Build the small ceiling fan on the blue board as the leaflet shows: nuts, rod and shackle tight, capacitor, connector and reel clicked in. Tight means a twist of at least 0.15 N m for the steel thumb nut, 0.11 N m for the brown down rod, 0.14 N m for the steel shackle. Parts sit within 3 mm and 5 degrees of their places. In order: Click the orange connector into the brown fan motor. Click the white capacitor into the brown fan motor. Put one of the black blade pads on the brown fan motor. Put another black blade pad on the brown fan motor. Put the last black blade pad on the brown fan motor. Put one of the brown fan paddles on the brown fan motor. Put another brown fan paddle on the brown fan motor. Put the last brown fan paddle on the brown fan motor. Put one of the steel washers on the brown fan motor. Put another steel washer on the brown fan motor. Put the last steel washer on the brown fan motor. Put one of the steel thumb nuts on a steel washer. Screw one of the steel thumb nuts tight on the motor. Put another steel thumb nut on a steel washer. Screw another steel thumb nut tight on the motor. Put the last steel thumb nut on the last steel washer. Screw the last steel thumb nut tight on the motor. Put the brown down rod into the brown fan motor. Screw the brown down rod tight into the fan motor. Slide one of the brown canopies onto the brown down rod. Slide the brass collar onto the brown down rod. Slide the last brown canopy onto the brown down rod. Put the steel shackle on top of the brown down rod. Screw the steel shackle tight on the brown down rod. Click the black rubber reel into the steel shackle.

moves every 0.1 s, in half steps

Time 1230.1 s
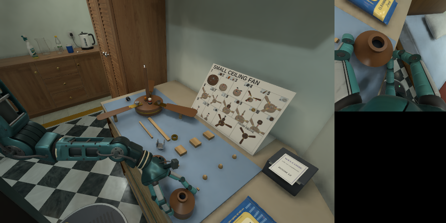C536 R503633306542564436416500445061t500409650i511506653m489506653e400581329

Rt500512503i495497499m506497499
Rt500513504i494496499m505497500
Rt500516504
Rt500520505i492495497m507496498
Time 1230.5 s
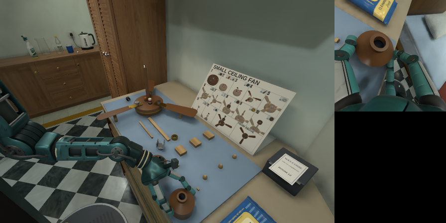C536 R503633306542564436416500445057t500414651i511506655m489506655e400581329

Rt500523505i489494494m510494495
Rt500524505m511493494
hold
hold
R500498498
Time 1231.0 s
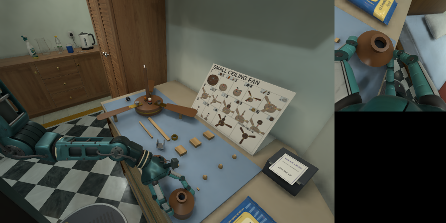C536 R503633306542564436416500445056t500416651i511506655m489506655e400581329

R502492498
R502482498
R500470500
R498462500
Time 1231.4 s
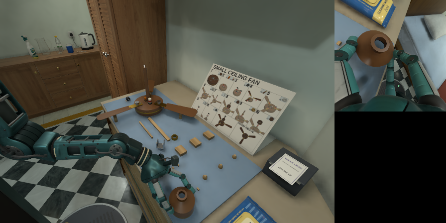C536 R503628306542564436416500445056t500416651i511506655m489506655e399581329

R500460502
R500466500
R502476500
R502488500
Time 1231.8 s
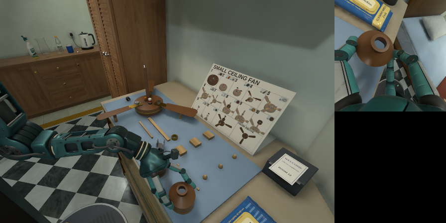C536 R503622306542564436416500445056t500416651i511506655m489506655e398581329

hold
hold
hold
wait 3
R500494512504500499500
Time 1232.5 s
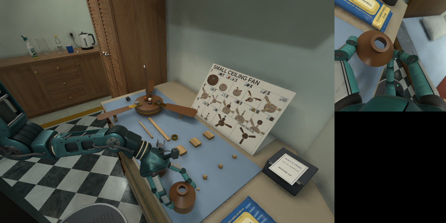C536 R503622306542564436416500445056t500416651i511506655m489506655e398581329

R498486529508502499500
R496476555516502498500
R493466578520500497500
R485454597520496497500
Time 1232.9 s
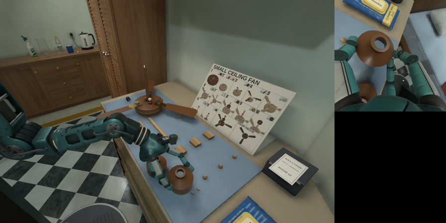C536 R502616320543570444416508446056t500416651i511506655m489506655e398581329

R479446608518490497500
R473442611512482500500
R469442607506476501500
R465440608500468502500
